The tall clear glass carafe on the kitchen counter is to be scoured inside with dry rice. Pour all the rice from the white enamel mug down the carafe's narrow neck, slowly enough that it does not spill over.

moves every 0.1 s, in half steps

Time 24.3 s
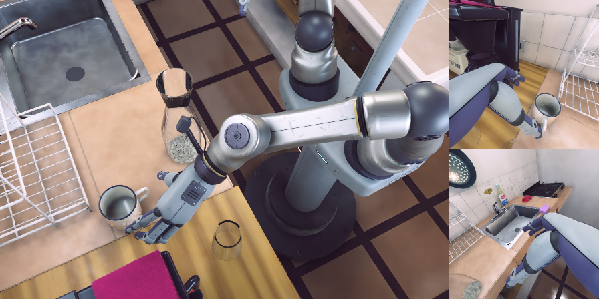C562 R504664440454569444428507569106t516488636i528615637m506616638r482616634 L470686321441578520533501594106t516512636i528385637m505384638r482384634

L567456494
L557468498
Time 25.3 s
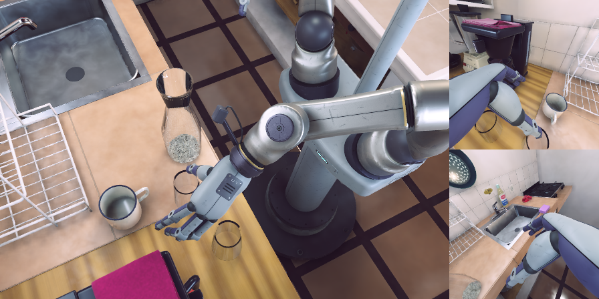C562 R504664440454569444428507569106t516488636i528615637m505616638r482616634 L483678321442579520533500594106t516512636i528385637m505384638r482384634

hold
hold
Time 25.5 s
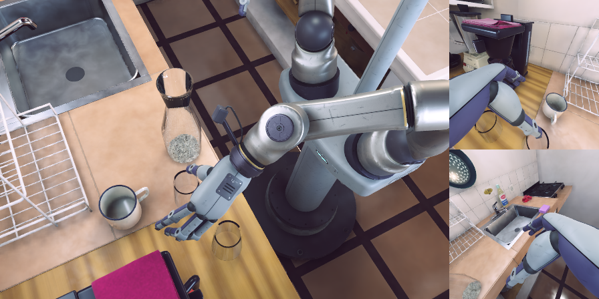C562 R504664440454569444428507569106t516488636i528615637m505616638r482616634 L483678321442579520533500594106t516512636i528385637m505384638r482384634

hold
hold
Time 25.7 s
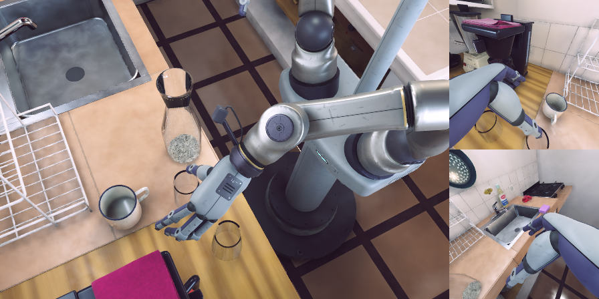C562 R504664440454569444428507569106t516488636i528615637m506616638r482616634 L483678321442579520533500594106t516512636i528385637m506384638r482384634

done
